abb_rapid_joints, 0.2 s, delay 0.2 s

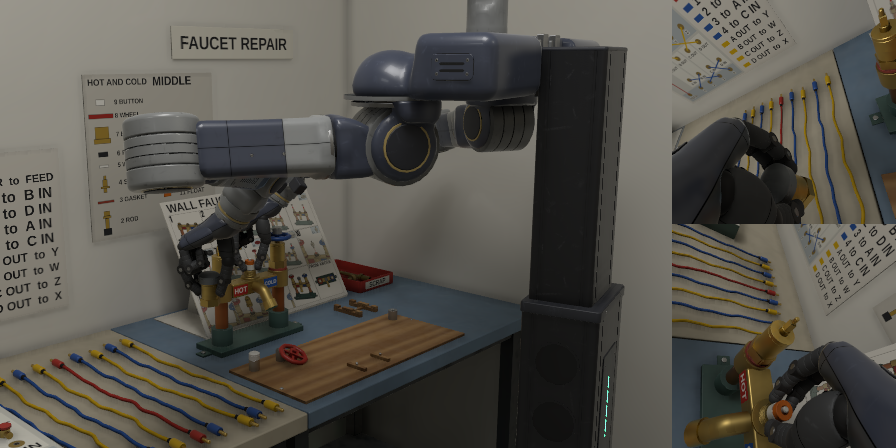R joints 39 81 -98 90 73 -45 12, 543 -80 979, 1 0 -100, 73 68 1, 12, tips 15 31 125, 24 59 125, 6 57 124, -10 43 56, -22 42 51. L joints 49 89 -104 122 44 -75 90, 443 162 1006, 0 0 -100, -99 -13 0, 22, tips 15 -27 125, 24 -64 125, 6 -65 125, -10 -43 56, -22 -42 51. Torso joints 650. Base. Camera -394 1159 1380, 50 -84 -20, -86 -51 0
T_ROB_R: MoveAbsJ [39.5,81.2,-98.4,89.7,73.5,-44.8,12.2], vmax, fine, tool0;
T_ROB_R: g_MoveTo 11.8;
T_ROB_R: Set_thumb [15.2,31.0,124.8];
T_ROB_R: Set_index [23.7,58.9,125.0];
T_ROB_R: Set_middle [5.6,56.6,124.4];
T_ROB_R: Set_ring [-10.5,42.9,56.4];
T_ROB_R: Set_little [-22.2,42.1,51.5];
T_ROB_L: MoveAbsJ [49.3,89.1,-104.1,121.9,43.6,-75.3,90.0], vmax, fine, tool0;
T_ROB_L: g_MoveTo 22.1;
T_ROB_L: Set_thumb [14.6,-27.5,124.5];
T_ROB_L: Set_index [24.1,-64.5,124.8];
T_ROB_L: Set_middle [5.9,-64.7,124.8];
T_ROB_L: Set_ring [-9.9,-43.0,55.9];
T_ROB_L: Set_little [-21.8,-41.6,50.7];
Set_torso [650.1];
Set_base [0.0,0.0,0.0];

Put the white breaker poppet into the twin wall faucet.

T_ROB_R: MoveAbsJ [39.7,81.3,-98.3,90.0,73.3,-45.0,12.8], vmax, fine, tool0;
T_ROB_R: g_MoveTo 19.8;
T_ROB_R: Set_thumb [15.3,26.6,124.2];
T_ROB_R: Set_index [23.8,63.5,124.6];
T_ROB_R: Set_middle [5.7,61.7,124.2];
T_ROB_R: Set_ring [-10.6,43.0,56.7];
T_ROB_R: Set_little [-21.6,41.3,52.2];
T_ROB_L: MoveAbsJ [49.3,89.2,-104.0,121.9,43.7,-75.4,90.0], vmax, fine, tool0;
T_ROB_L: g_MoveTo 7.2;
T_ROB_L: Set_thumb [16.0,-40.8,121.3];
T_ROB_L: Set_index [22.8,-57.0,122.5];
T_ROB_L: Set_middle [5.9,-59.1,122.5];
T_ROB_L: Set_ring [-10.0,-43.3,55.9];
T_ROB_L: Set_little [-21.1,-40.8,51.4];
Set_base [0.1,0.0,0.0];
